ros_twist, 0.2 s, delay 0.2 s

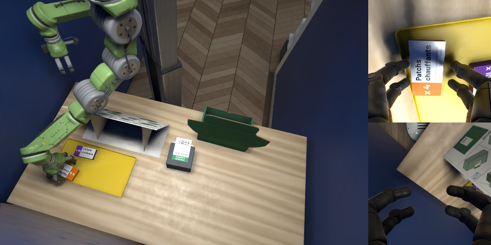R 324 -62 271, 12 7 -99, 0 100 7, 50, tips 18 -33 132, 18 33 132, -18 33 132, -18 -33 132. L 541 293 29, 0 0 -100, -80 -60 0, 66, tips 19 41 147, 18 -41 147, -18 -42 147, -18 42 147. Base. Camera 185 785 1101, -22 -37 -90, -88 48 2

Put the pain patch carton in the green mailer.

right_twist: {linear: {x: -0.002, y: -0.001, z: 0.000}, angular: {x: 0.00, y: 0.00, z: 0.00}}
right_gripper: {position: 0.050}
right_thumb: {thumb_x: 0.000, thumb_y: 0.000, thumb_z: 0.000}
right_index: {index_x: 0.000, index_y: 0.000, index_z: 0.000}
right_middle: {middle_x: 0.000, middle_y: 0.000, middle_z: 0.000}
right_ring: {ring_x: 0.000, ring_y: 0.000, ring_z: 0.000}
left_twist: {linear: {x: -0.003, y: -0.008, z: -0.035}, angular: {x: 0.00, y: 0.00, z: 0.00}}
left_gripper: {position: 0.062}
left_thumb: {thumb_x: 0.000, thumb_y: -0.016, thumb_z: 0.000}
left_index: {index_x: 0.000, index_y: 0.019, index_z: -0.001}
left_middle: {middle_x: 0.000, middle_y: 0.014, middle_z: 0.001}
left_ring: {ring_x: 0.000, ring_y: -0.016, ring_z: 0.000}
cmd_vel: {linear: {x: 0.000, y: 0.000}, angular: {z: 0.00}}
